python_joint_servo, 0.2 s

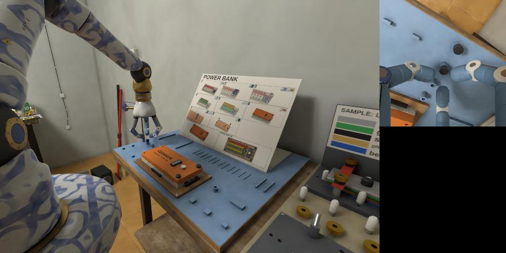R joints -75 40 -42 102 34 51 8, 399 325 900, 0 0 -100, 98 17 0, 23, tips 0 -19 132, 17 10 133, -17 9 132. Torso joints 529. Base. Camera 197 -349 1184, 48 81 -33, 86 -51 -1
arm.servo_j([-1.310, 0.702, -0.740, 1.775, 0.589, 0.899, 0.134])
arm.gripper.move(0.023)
arm.move_thumb(0.000, -0.019, 0.132)
arm.move_index(0.017, 0.010, 0.133)
arm.move_middle(-0.017, 0.009, 0.132)
torso.move(0.529)
base.move(0.000, 0.000, 0.000)

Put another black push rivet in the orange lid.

arm.servo_j([-1.299, 0.719, -0.726, 1.775, 0.601, 0.881, 0.125])
